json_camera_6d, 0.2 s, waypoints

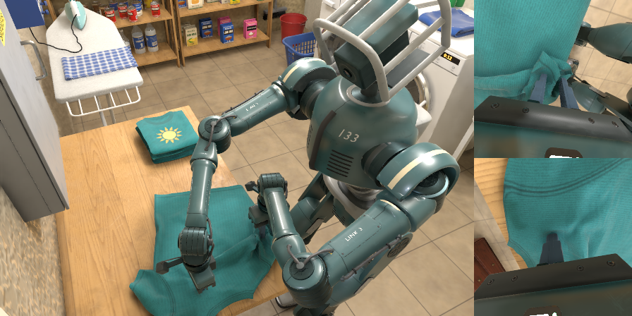R -99 346 974, 0 74 67, -48 -59 65, 0. L 93 223 1101, 1 73 68, 91 -29 30, 26. Base. Camera 928, 0 -74 -68
{"right": {"position": [-0.099, 0.346, 0.974], "rotation": [-0.877, 0.321, -0.357, -0.480, -0.590, 0.649], "gripper": 0.000}, "left": {"position": [0.093, 0.223, 1.101], "rotation": [-0.416, -0.615, 0.669, 0.909, -0.292, 0.297], "gripper": 0.026}, "base": [0.000, 0.000, 0.000]}

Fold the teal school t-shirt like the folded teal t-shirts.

{"right": {"position": [-0.098, 0.348, 0.977], "rotation": [-0.876, 0.326, -0.354, -0.482, -0.591, 0.648], "gripper": 0.000}, "left": {"position": [0.093, 0.226, 1.103], "rotation": [-0.416, -0.617, 0.667, 0.909, -0.297, 0.292], "gripper": 0.016}, "base": [0.000, 0.000, 0.000]}
